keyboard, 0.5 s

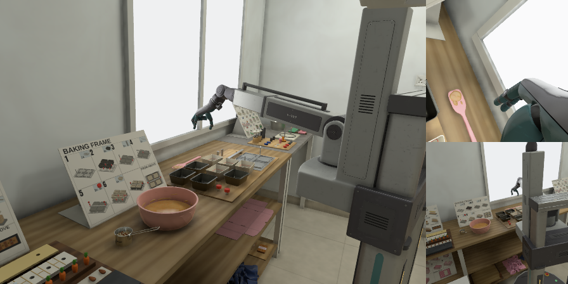R -44 329 1584, 2 97 24, -100 0 9, 72, tips 15 4 122, 24 91 122, 6 91 123, -9 31 78, -18 32 70. Base. Camera 570, 1 25 97, 100 -4 0

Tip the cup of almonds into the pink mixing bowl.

> a75 s97 i3 q8
